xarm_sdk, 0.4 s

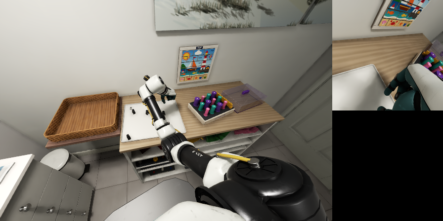R 580 -326 120, 8 1 -100, 27 -96 1, 12, tips 15 28 124, 15 65 125, 6 44 74, -10 40 66, -21 39 59. Base. Head -29 46. Camera 69 -42 640, 60 -33 -73, -48 -88 0
arm.set_servo_cartesian([579.7, -326.5, 119.7, 179.6, -4.6, 15.5])
arm.set_gripper_position(102)
arm.move_thumb(14.9, 27.9, 124.3)
arm.move_index(15.2, 65.4, 124.9)
arm.move_middle(6.1, 43.6, 74.4)
arm.move_ring(-9.8, 39.7, 66.1)
arm.move_little(-21.3, 38.7, 59.2)
base.move(0.0, 0.0, 0.0)
head.move(-28.6, 45.8)

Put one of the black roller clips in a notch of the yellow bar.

arm.set_servo_cartesian([618.3, -227.5, 105.1, 179.9, -0.6, 20.4])
arm.set_gripper_position(103)
arm.move_thumb(14.8, 28.0, 124.4)
arm.move_index(15.3, 65.9, 124.8)
arm.move_middle(6.0, 43.2, 74.6)
arm.move_ring(-9.8, 39.7, 66.2)
arm.move_little(-21.1, 38.6, 59.2)
